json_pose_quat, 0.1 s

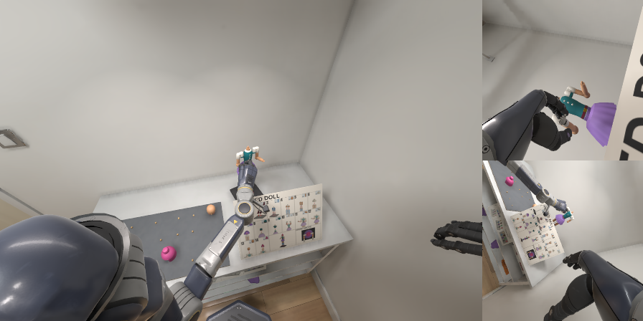R 359 -364 493, 30 -17 -94, 51 86 0, 96, tips 15 -12 123, 21 106 124, 4 106 125, -13 107 122, -28 104 102. L 603 204 309, 67 58 -47, -68 23 -69, 24, tips 15 -28 124, 24 -66 125, 6 -68 125, -10 -42 58, -22 -40 53. Base. Camera 110 29 849, 69 27 -68, 36 -93 0
{"right": {"position": [0.359, -0.364, 0.493], "rotation": [0.168, 0.258, 0.950, -0.044], "gripper": 0.096, "thumb": [0.015, -0.012, 0.123], "index": [0.021, 0.106, 0.124], "middle": [0.004, 0.106, 0.125], "ring": [-0.013, 0.107, 0.122], "little": [-0.028, 0.104, 0.102]}, "left": {"position": [0.603, 0.204, 0.309], "rotation": [0.513, -0.620, 0.592, -0.049], "gripper": 0.024, "thumb": [0.015, -0.028, 0.124], "index": [0.024, -0.066, 0.125], "middle": [0.006, -0.068, 0.125], "ring": [-0.010, -0.042, 0.058], "little": [-0.022, -0.040, 0.053]}, "base": [0.000, 0.000, 0.000]}

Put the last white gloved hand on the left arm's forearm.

{"left": {"position": [0.603, 0.203, 0.309], "gripper": 0.027, "thumb": [0.015, -0.026, 0.124], "index": [0.024, -0.068, 0.125], "ring": [-0.010, -0.041, 0.062], "little": [-0.022, -0.040, 0.056]}}
